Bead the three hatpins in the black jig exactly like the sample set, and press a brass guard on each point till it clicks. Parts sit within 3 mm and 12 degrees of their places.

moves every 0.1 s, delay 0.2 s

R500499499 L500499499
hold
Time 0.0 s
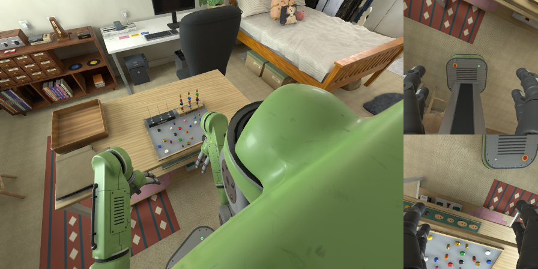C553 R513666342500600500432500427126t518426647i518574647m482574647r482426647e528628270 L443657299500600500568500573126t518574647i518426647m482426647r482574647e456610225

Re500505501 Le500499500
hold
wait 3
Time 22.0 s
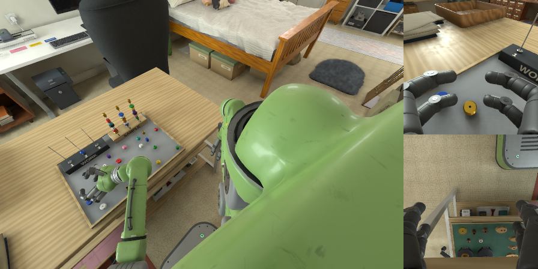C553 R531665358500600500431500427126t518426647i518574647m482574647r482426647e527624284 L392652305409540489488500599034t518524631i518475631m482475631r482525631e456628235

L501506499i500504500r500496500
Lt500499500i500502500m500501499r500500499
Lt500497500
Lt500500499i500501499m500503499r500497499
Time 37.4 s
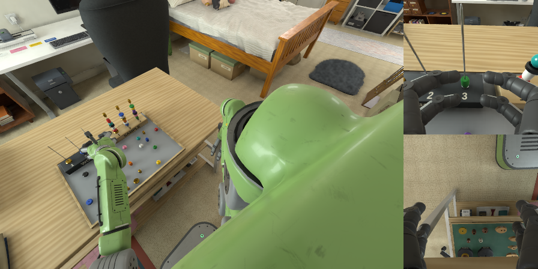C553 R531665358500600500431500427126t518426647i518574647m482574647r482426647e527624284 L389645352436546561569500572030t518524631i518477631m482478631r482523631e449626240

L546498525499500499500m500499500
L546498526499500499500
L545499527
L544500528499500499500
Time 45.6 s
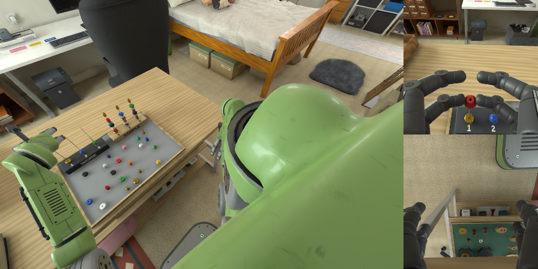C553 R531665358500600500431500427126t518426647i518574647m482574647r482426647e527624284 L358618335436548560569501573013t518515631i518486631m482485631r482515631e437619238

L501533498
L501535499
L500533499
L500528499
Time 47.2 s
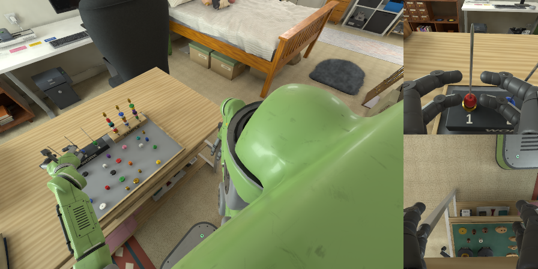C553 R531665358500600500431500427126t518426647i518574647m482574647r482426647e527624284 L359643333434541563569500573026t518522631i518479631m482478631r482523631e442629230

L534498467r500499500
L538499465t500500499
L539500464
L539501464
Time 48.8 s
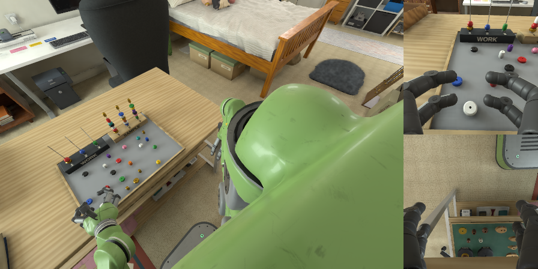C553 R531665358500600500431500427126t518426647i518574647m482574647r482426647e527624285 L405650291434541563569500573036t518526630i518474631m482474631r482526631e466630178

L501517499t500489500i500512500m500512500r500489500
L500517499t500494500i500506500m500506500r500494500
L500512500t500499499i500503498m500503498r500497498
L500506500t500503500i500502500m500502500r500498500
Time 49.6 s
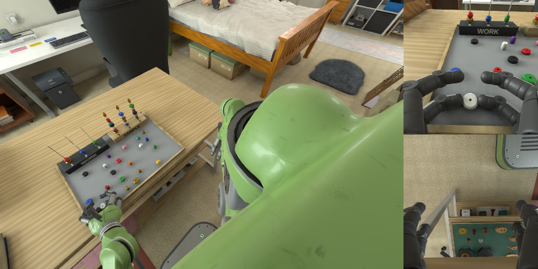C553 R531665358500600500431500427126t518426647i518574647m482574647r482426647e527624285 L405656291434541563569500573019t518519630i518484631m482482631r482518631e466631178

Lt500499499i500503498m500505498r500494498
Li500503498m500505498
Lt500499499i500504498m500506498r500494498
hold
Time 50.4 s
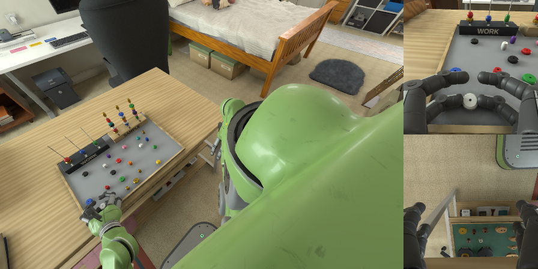C553 R531665358500600500431500427126t518426647i518574647m482574647r482426647e527624285 L405656291434541563569500573010t518516629i518490628m482483630r482517630e466631177

L495464509
L491457517
L486457525
L482462531
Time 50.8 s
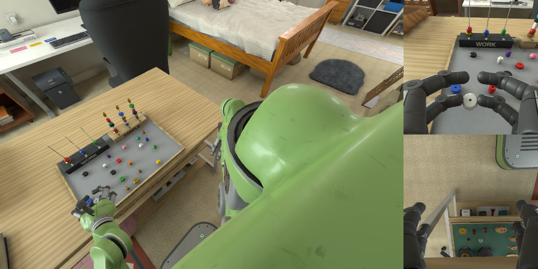C553 R531664358500600500431500427126t518426647i518574647m482574647r482426647e527624285 L403643294434541563569500573009t518515629i518490628m482483630r482517630e466630180

L479466535
L478469537
L477473538
L475476539
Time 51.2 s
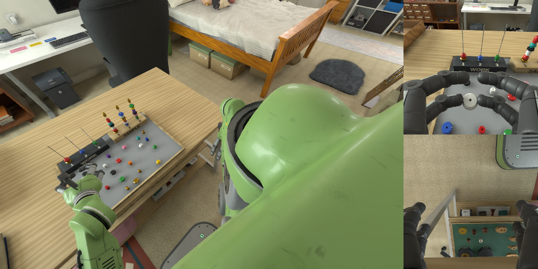C553 R531665358500600500431500427126t518426647i518574647m482574647r482426647e527624285 L395627309434541563569500573009t518515629i518490628m482483630r482517630e461630199

L473479540
L473483540
L473488537
L475492532
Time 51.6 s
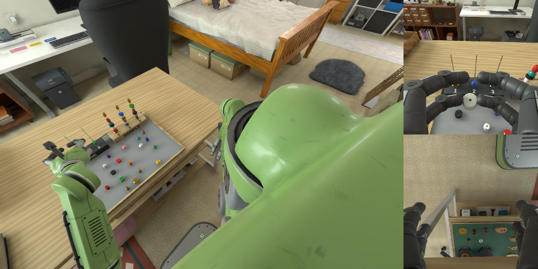C553 R531665358500600500431500427126t518426647i518574647m482574647r482426647e527624284 L384617327434541563569500573009t518515629i518490628m482483630r482517630e453627221

L481496523
L488500513
L494501505
hold
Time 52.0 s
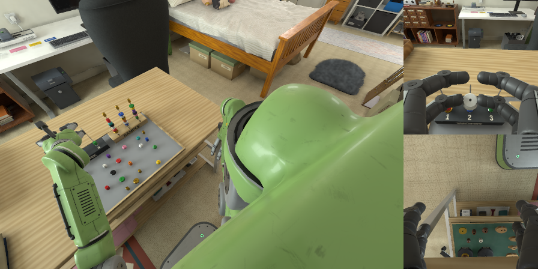C553 R531665358500600500431500427126t518426647i518574647m482574647r482426647e527624284 L374615339434541563569500573009t518515629i518490628m482483630r482517630e445621235

hold
hold
hold
L495500504
L491500508
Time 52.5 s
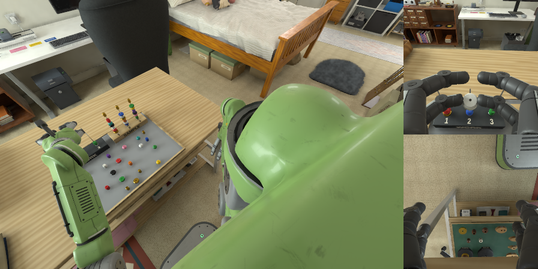C553 R531665358500600500431500427126t518426647i518574647m482574647r482426647e527624284 L373615340434541563569500573009t518515629i518490628m482483630r482517630e444621237

L489500509
L490501507
L494501504
L498502501
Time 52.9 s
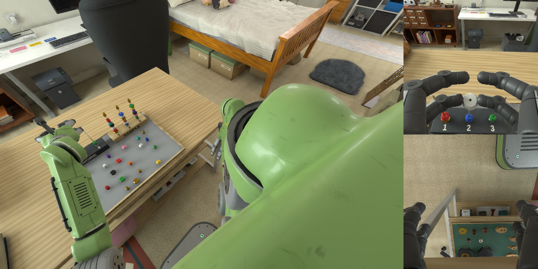C553 R531665358500600500431500427126t518426647i518574647m482574647r482426647e527624284 L370615344434541563569500573009t518515629i518490628m482483630r482517630e442619240

L500502499
L500503499
L500503499
L500505499
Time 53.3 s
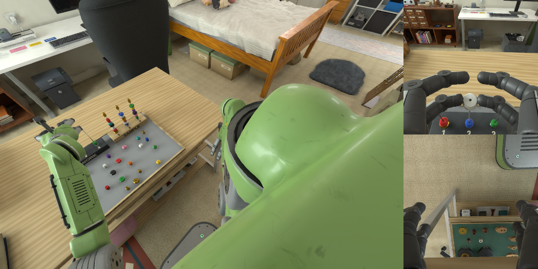C553 R531665358500600500431500427126t518426647i518574647m482574647r482426647e527624284 L368616345434541563569500573009t518515629i518490628m482483630r482517630e441619241

L501512498501500501500
L501520498503500502500
L501528498
L500536498501500501500
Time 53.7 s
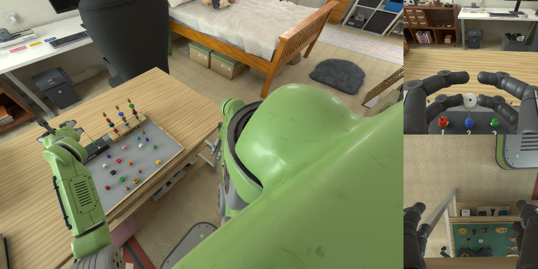C553 R531665358500600500431500427126t518426647i518574647m482574647r482426647e527624284 L368620345433540563569500573009t518515629i518490628m482483630r482517630e442620240

L500538499
L500535499
L501525499
L501515498
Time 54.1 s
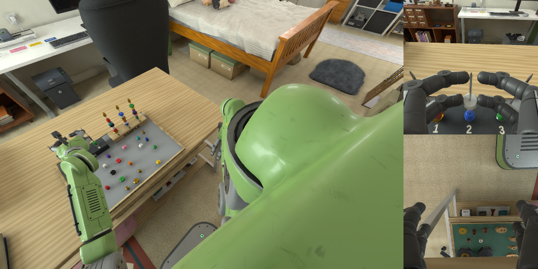C553 R531665358500600500431500427126t518426647i518574647m482574647r482426647e527624284 L368634345433538564569500573009t518515629i518490628m482483630r482517630e443625237

L500506498
L500501499
L500499499
hold
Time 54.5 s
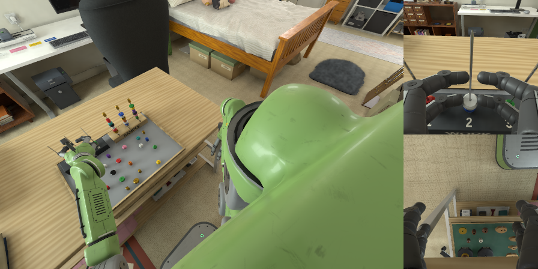C553 R531665358500600500431500427126t518426647i518574647m482574647r482426647e527624284 L368642345433538564569500573009t518515629i518490628m482483630r482517631e444627236

hold
hold
hold
L500498499
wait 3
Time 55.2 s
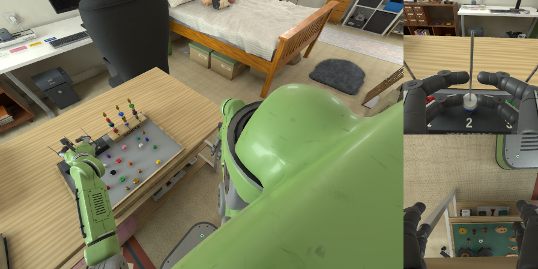C553 R531665358500600500431500427126t518426647i518574647m482574647r482426647e527624284 L368642345433538564569500573009t518515629i518490628m482483630r482517631e444627236

L501499497i500498500m500504498r500496498
L504498494t500504500i500493501m500499499r500501499
L511498489t500508501i500488502m500495500r500506500
L519498484t500508501i500487502m500492500r500508500
L527498488499500499500m500493501r500507501
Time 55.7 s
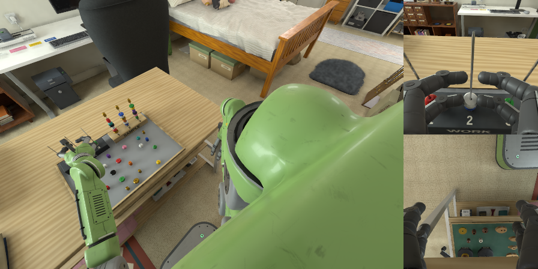C553 R531665358500600500431500427126t518426647i518574647m482574647r482426647e527624284 L370642344433538564569500573015t518518629i518487629m482483630r482517630e445627235

L535499497498500498500
L540500510497500497500
L542502519496500496500
L543504525496500496500
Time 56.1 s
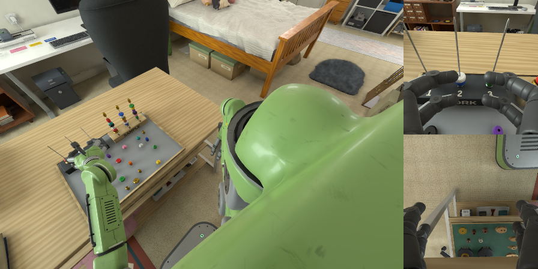C553 R531665358500600500431500427126t518426647i518574647m482574647r482426647e527624285 L383642341434540563569500573032t518524630i518476630m482476630r482524631e450629230

L541507526496500496500
L535511524497500496500
L527513520498500497500
L517512512
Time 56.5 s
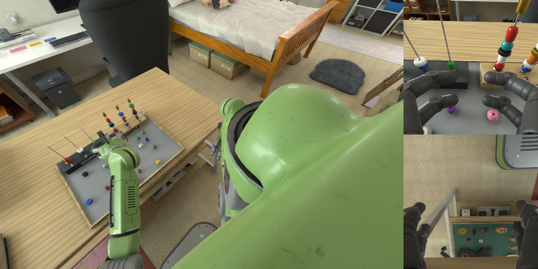C553 R531665358500600500431500427126t518426647i518574647m482574647r482426647e527624284 L401645352436548560569500573033t518524630i518476630m482475631r482524631e453627237

L507510504
L502506500
hold
hold
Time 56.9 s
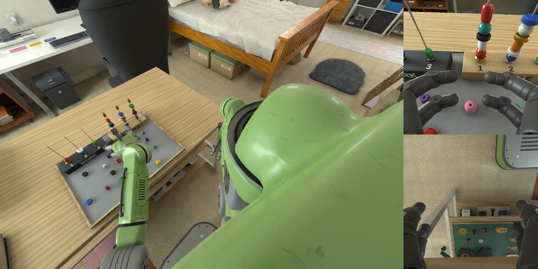C553 R531665358500600500431500427126t518426647i518574647m482574647r482426647e527624284 L407650356437550559568500573033t518524630i518476630m482475631r482524631e455625243

L501507499t500495500i500503500m500503500r500497500
L501514499t500493500i500508500m500508500r500495500
L500515499i500505500m500507500r500495500
L500511499i500505500r500495500
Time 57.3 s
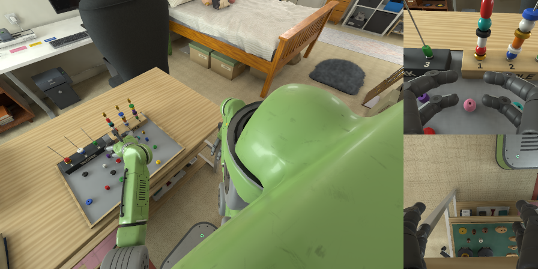C553 R531665358500600500431500427126t518426647i518574647m482574647r482426647e527624284 L408652357437550559569500573029t518522630i518477630m482476631r482523631e455625243

L500505498i500505500m500505500r500495500
Lt500499500r500495500
Lt500498500
Lt500501500i500501499m500502499r500498499
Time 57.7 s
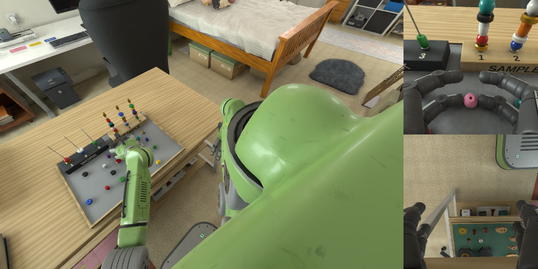C553 R531665358500600500431500427126t518426647i518574647m482574647r482426647e527624284 L408657357437550560569500573018t518517630i518484631m482483631r482517631e455627242

Lt500500499i500503498m500504497r500496497
Lt500500499
Lm500504498
hold
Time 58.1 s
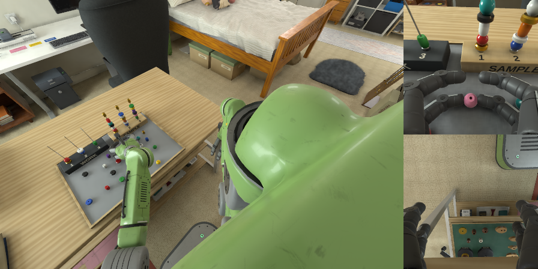C553 R531665358500600500431500427126t518426647i518574647m482574647r482426647e527624284 L408657357437550560569500573014t518517630i518487629m482484630r482516631e455627242

hold
L500496499
L500491499
L499480499
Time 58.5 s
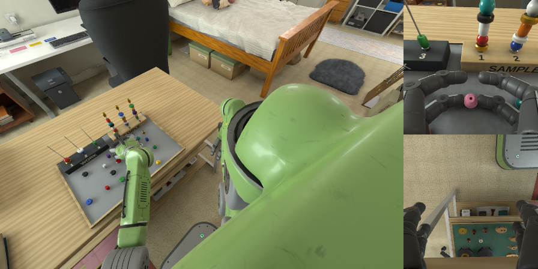C553 R531665358500600500431500427126t518426647i518574647m482574647r482426647e527624284 L408656357437550560569500573013t518516629i518488629m482485630r482516630e455627242

L498469498
L493459496
L488454494
L482454492
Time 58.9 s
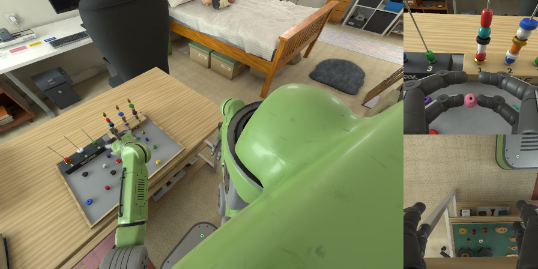C553 R531665358500600500431500427126t518426647i518574647m482574647r482426647e527624284 L407646356437550560569500573013t518516629i518488629m482485630r482516630e455625243

L477457490
L473460490
L469462490500500500500
L469469492
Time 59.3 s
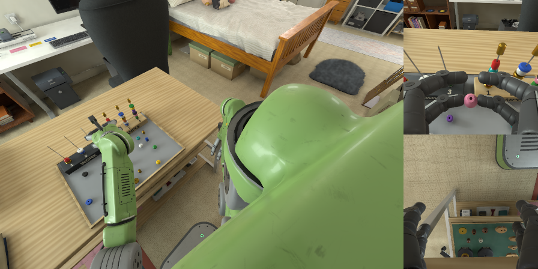C553 R531665358500600500431500427126t518426647i518574647m482574647r482426647e527624284 L398627353437550560569500573013t518516629i518488629m482485630r482516630e452621243

L472478495
L479489499
L486496502
L494499501
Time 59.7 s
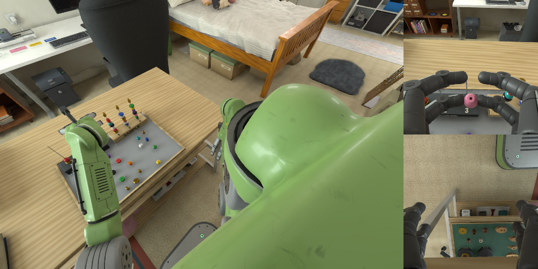C553 R531665358500600500431500427126t518426647i518574647m482574647r482426647e527624284 L385615351437550560569500572013t518516629i518488629m482485630r482516630e447616246

hold
hold
L500499498
hold
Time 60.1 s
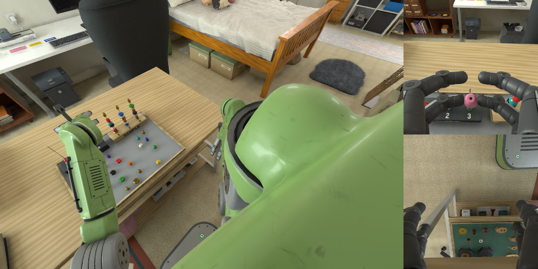C553 R531665358500600500431500427126t518426647i518574647m482574647r482426647e527624284 L383615352437550560569500573013t518516629i518488629m482485630r482516630e445615247

L496500502
L492500507
L490500508
L490500507
L493501504
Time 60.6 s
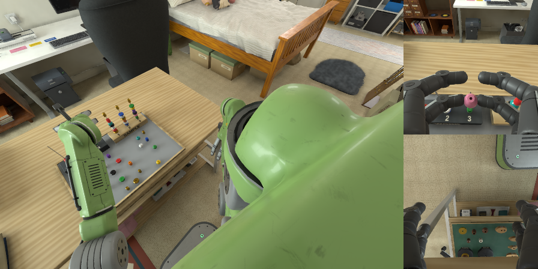C553 R531665358500600500431500427126t518426647i518574647m482574647r482426647e527624284 L381615354437550560569500573013t518516629i518488629m482485630r482516630e443613250

L497503501
L499502499
L500502499
L501503499
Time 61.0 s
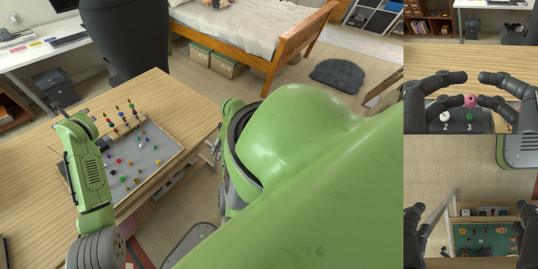C553 R531665358500600500431500427126t518426647i518574647m482574647r482426647e527624284 L378616356437550560569500573013t518516629i518488629m482485630r482516630e442613251

L501503498
L500508498502500502500
L500513498505500505500
L501524498505500506500
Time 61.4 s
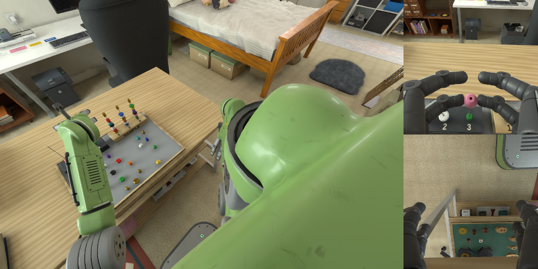C553 R531665358500600500431500427126t518426647i518574647m482574647r482426647e527624284 L378618356437550560569500573013t518516629i518488629m482485630r482516630e442613251

L501534498504500504500
L501538498503500502500
L501538498
L500528499
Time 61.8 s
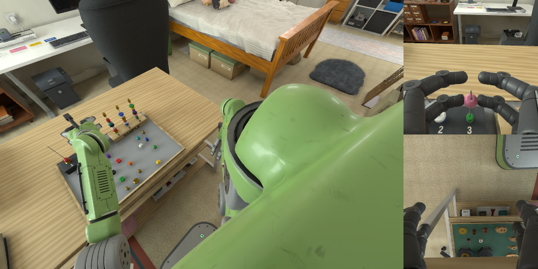C553 R531665358500600500431500427126t518426647i518574647m482574647r482426647e527624284 L378628356434542562569500573013t518516629i518488629m482485630r482516630e445620246

L500517499
L500508498
hold
hold
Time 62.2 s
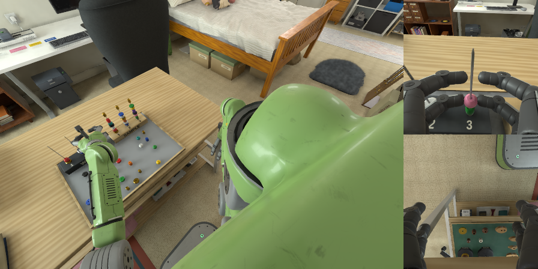C553 R531665358500600500431500427126t518426647i518574647m482574647r482426647e527624284 L378641356434541563569500573013t518516629i518488629m482485630r482516630e445624244

L502499497
L505498495t500501500i500498500m500502499r500498499
L511497489500501500500t500503501i500494501m500498500r500502500
L516497483499503500500t500505501i500491502m500493501r500506501
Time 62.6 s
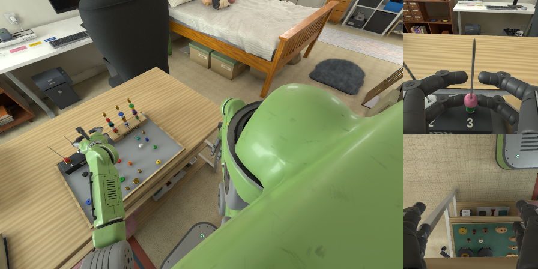C553 R531665358500600500431500427126t518426647i518574647m482574647r482426647e527624284 L379642356434541563569500573013t518516629i518488629m482485630r482516630e446624243

L519500477498507499500i500492502m500492501r500507501
L520502472497511498500
L518505470497515497500
L516507470496516497500t500501500
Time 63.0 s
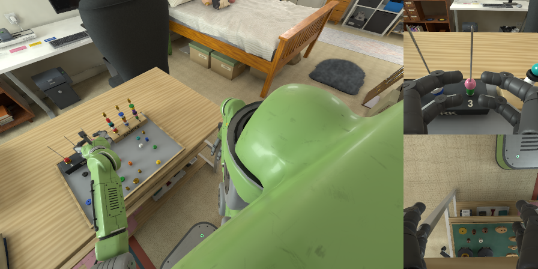C553 R531665358500600500431500427126t518426647i518574647m482574647r482426647e527624284 L385641349438542566573500569024t518521630i518481630m482481630r482520630e449627235

L513511473497514498500
L510516476497512498500
L505516485498508498500
L502511493
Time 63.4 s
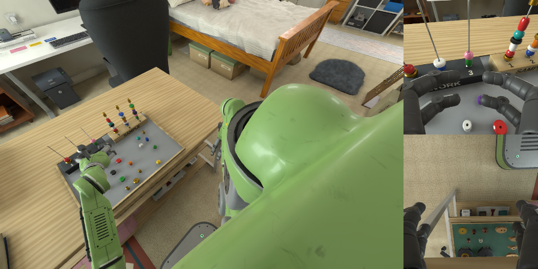C553 R531665358500600500431500427126t518426647i518574647m482574647r482426647e527624285 L393645337455548575586501551028t518522630i518479631m482478630r482522630e452630221

L501505497
hold
hold
hold
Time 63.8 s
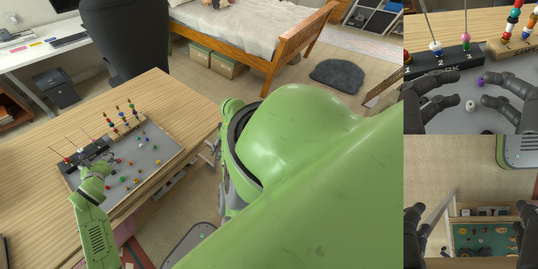C553 R531665358500600500431500427126t518426647i518574647m482574647r482426647e527624284 L395650333461550577589500545028t518522630i518478631m482478630r482522630e453632217

L500505499t500494500i500505500m500505500r500495500
L500510499m500510500r500490500
L500511499500500500500i500505500m500505500r500495500
L501511498t500497500i500505500m500505500r500495500
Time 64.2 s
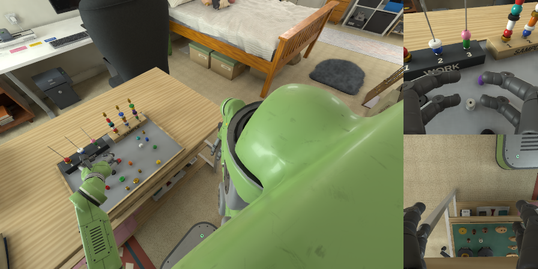C553 R531665358500600500431500427126t518426647i518574647m482574647r482426647e527624285 L395652333461550577589500545023t518519630i518480631m482480630r482520630e453633217

L501507498i500505500m500503500r500497500
Lt500498500
L500500499t500497500m500501500r500499500
Lt500500499i500502498m500503498r500497498
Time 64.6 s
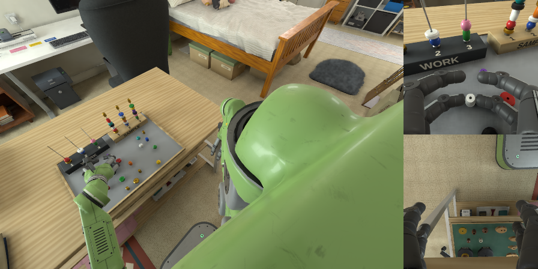C553 R531665358500600500431500427126t518426647i518574647m482574647r482426647e527624284 L395656333461550577589500545013t518515630i518486631m482486631r482514631e453636216

Lt500500499i500503498m500504498r500496498
Lt500499499i500504498m500506498r500494498
Lm500506498
hold
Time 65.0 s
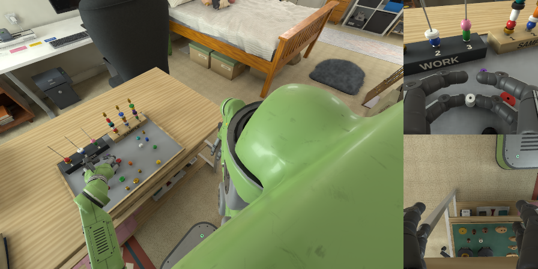C553 R531665358500600500431500427126t518426647i518574647m482574647r482426647e527624284 L395656333461550577589500545009t518514630i518489629m482486630r482514630e453636216

hold
Lt500499501i500497502m500501500r500499500
hold
L500500499t500500501
Lm500502499r500498499
Li500499500
